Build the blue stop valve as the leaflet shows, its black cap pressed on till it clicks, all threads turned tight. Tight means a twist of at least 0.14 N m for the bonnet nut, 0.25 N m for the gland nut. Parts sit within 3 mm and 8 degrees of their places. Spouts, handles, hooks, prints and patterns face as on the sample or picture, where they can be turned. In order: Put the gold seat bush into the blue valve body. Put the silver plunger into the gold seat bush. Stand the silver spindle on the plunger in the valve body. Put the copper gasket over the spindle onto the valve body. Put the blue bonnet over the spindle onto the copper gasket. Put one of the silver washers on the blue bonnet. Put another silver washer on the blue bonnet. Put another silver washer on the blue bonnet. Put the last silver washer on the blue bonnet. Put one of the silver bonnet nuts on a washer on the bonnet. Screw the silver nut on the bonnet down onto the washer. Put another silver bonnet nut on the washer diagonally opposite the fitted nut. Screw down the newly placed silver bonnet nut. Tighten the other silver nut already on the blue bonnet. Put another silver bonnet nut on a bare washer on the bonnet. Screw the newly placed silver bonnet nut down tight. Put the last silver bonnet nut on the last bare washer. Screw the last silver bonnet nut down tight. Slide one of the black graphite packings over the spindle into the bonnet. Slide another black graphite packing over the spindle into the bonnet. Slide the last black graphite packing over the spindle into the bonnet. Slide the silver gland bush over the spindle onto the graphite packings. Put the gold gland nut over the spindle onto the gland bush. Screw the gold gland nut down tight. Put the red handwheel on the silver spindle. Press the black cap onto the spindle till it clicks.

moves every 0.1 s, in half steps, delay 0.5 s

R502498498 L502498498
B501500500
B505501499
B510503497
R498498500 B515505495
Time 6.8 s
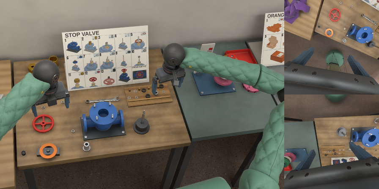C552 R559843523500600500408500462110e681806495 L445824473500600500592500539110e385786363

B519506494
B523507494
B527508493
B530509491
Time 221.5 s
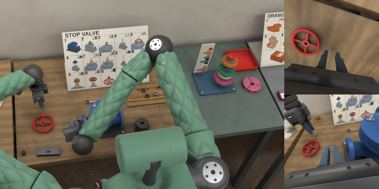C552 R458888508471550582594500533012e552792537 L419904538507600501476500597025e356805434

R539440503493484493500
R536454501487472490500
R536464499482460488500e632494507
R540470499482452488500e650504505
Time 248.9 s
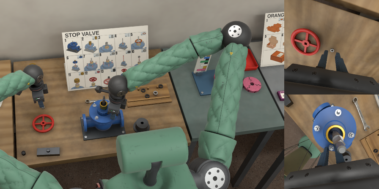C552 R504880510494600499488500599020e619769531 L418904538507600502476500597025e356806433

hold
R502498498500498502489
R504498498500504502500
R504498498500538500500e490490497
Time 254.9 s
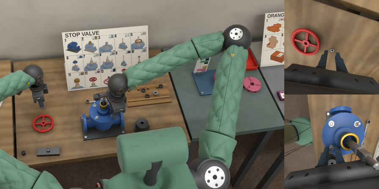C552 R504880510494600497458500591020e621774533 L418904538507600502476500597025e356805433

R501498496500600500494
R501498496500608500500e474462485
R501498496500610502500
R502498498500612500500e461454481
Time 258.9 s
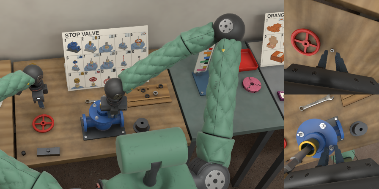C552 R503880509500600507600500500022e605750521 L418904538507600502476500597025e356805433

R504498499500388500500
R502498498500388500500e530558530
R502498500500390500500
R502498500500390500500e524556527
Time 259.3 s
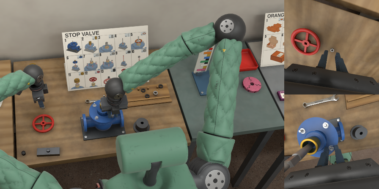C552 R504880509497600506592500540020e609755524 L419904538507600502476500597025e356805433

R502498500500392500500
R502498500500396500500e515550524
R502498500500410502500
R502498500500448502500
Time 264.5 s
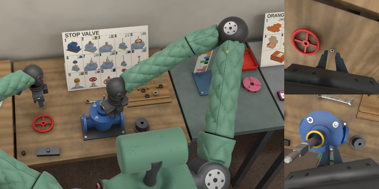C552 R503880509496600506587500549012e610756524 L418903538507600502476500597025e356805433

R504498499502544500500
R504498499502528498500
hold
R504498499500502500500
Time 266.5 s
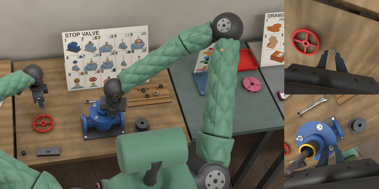C552 R503880509500600507600500496020e603749520 L418904538507600502476500597025e356805433

R502498498500388500500
R502498498500388500500e530558528
R504498499500388500500
R502498500500390500500e522554527
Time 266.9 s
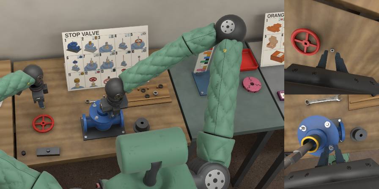C552 R504880509496600506583500556020e611757525 L419903538507600502476500597025e356805433

R502498502500396500500
R502498500500410502487e509544519
R502500498500442500500
R502496498500482500500
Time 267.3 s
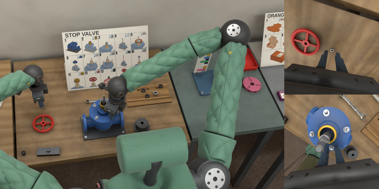C552 R504880509494600502518500598020e618768530 L418904538507600502476500597025e356806433

R501496496500516500500
R501496496500538500500
R501496496500548500500e490492499
R501496496500548502500e489486495
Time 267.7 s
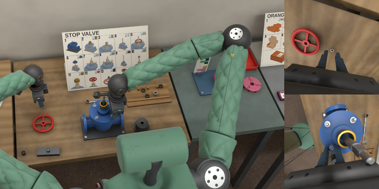C552 R504880510494600498461500592020e621775533 L419904538507600501476500597025e356805433

R501496496500548502500
R502496498498550500500
R502496498498550500500e488488498
R502496498500550500500
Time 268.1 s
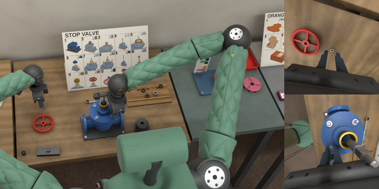C552 R504880510494600499477500597012e620773532 L419903538507600502476500597025e356805433

R502496498500550502500
R502496498500548502500
R502496498500548500500e483486494
R502496498500548500500
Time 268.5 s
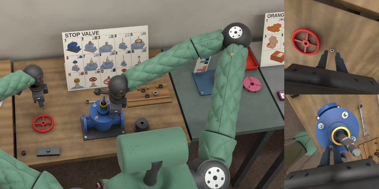C552 R504880510494600501507500600012e618769531 L418904538507600502476500597025e356805433

R502496498500548500500
R502496498500548500500
R502496498500548500500e477482495
R502496498500548500500
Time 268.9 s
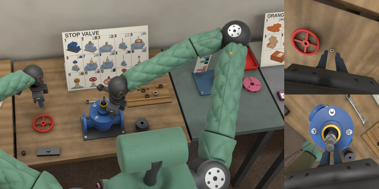C552 R504880509494600503540500592012e616764529 L418904538507600502476500597025e356805433

R502496500500550500500
R502496500500550500500
R502496500500552500500
R502496500502550500500e475484493
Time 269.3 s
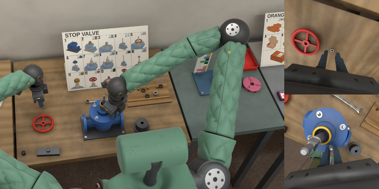C552 R504880509495600505568500573012e613760527 L418904538507600502476500597025e356805433

R504496499502552500500
R504496498500552500500
R504496499500550500500e473484491
R504496499500546500500
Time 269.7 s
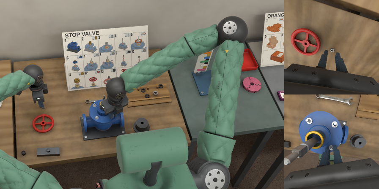C552 R503880509497600506588500547013e610756525 L418904538507600502476500597025e356805433

R504496499502530500500
hold
hold
R504498499
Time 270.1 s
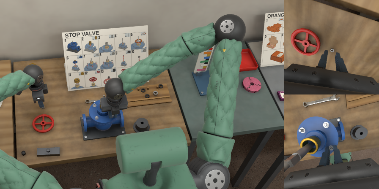C552 R503880509499600507599500514013e606752522 L418904538507600502476500597025e356805433

hold
hold
hold
hold
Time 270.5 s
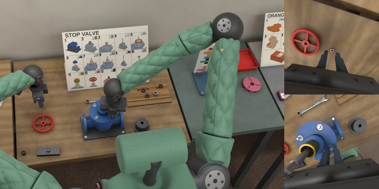C552 R503880509500600507600500496013e604749520 L418904538507600502476500597025e356805433

R504498499500500500510
R504498499500500500507
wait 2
R502496498500482500500
R502496498500448500500
R504498499500418500500e530546530
R506498501500402500500
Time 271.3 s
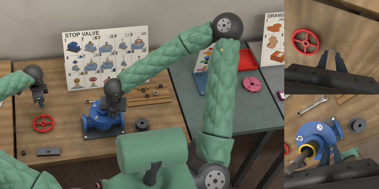C552 R503880509500600507600500496020e604749520 L419904538507600502476500597025e356805434

R504498499500396500500e534554532
R504498498500404500500
R502498498500424500500
R502498498500460500500
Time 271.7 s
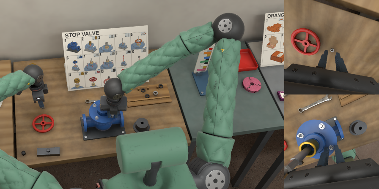C552 R503880509498600507596500528020e608754523 L418904538507600502476500597025e356805433

hold
hold
R502498498500500502486
hold
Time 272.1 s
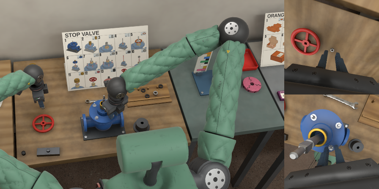C552 R504880509495600505563500578020e615763528 L419904538507600502476500597025e356805433

R504498499500514500500e490498501
R502498498500532500500
R502498500500540500500
R502498500500542500500
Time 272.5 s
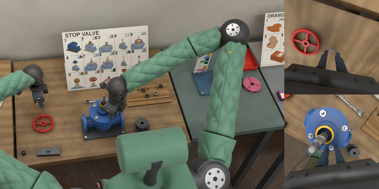C552 R504880509494600504554500584020e615763528 L418904538507600502476500597025e356805433

R502498500500542500500e479486495
R502498500500542500500
R504498499500542500500
R504498499500544500500
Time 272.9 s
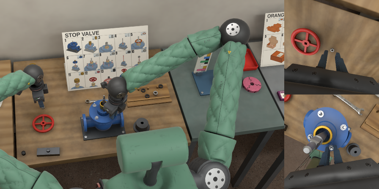C552 R504880509495600505565500576013e614761527 L418904538507600502476500597025e356805433

R504498499500546500500
R504498499500546500500
R504498499500546500500e473486493
R502498500500546500500
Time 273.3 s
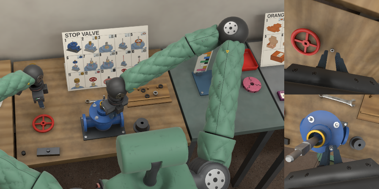C552 R503880509496600506584500554012e611757525 L418904538507600502476500597025e356805433

R504498499502546500500
R504498499500544500500
R504496499500528500500
hold
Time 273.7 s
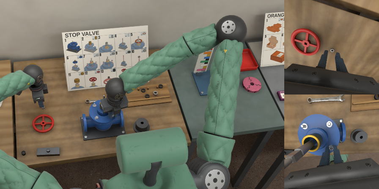C552 R503880509498600506597500524013e608754523 L418904538507600502476500597025e356805433

hold
R504498498500500500500
hold
hold
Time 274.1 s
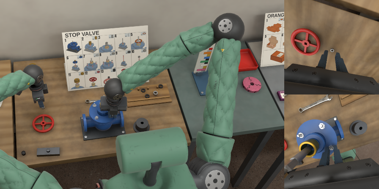C552 R503880509500600507600500499013e604750521 L418904538507600502476500597025e356805434

hold
R502498498
hold
hold
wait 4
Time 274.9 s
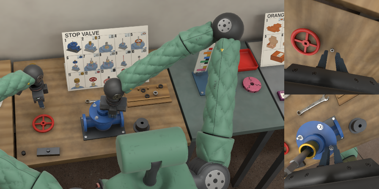C552 R503880509500600507600500497013e604750521 L419904538507600502476500597025e356805433

hold
hold
R502498498500500500510
R502498498500500500507
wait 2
R504498499500486500500
R504496501500452500500
R506496501500420500500e530544528
R506498499500398500500
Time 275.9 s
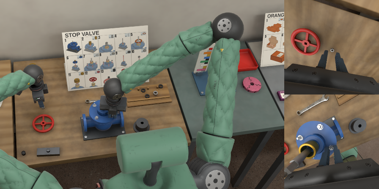C552 R503880509500600507600500497020e604750521 L418904538507600502476500597025e356805433

R504498499500396502500e534554530
R502498500500404502500
R502498500500424500500
R502498498500460500500
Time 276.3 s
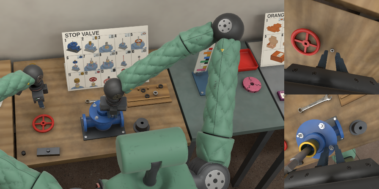C552 R503880509499600507598500519020e608754523 L418904538507600502476500597025e356805433

R502498498500488500500
hold
hold
R504498499500500500486
